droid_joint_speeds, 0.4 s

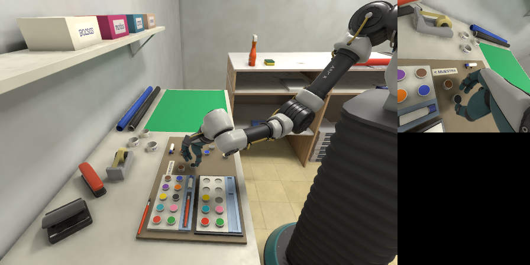R joints 26 13 70 -25 -89 79, 497 -438 898, 0 0 -100, 9 -100 0, 32, tips 15 24 124, 24 70 125, 6 70 125, -10 40 66, -21 39 59. Torso joints 441. Base. Camera 820 43 1374, -50 -69 -52, -80 60 -1

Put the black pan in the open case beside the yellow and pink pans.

[-0.02, -0.02, -0.10, -0.02, 0.10, 0.06, 0.76, -0.001, 0.011, 0.000, 0.000, -0.008, 0.000, 0.000, -0.013, 0.000, 0.000, 0.000, 0.000, 0.000, 0.000, 0.000, 0.000, 0.000, 0.000, 0.000]
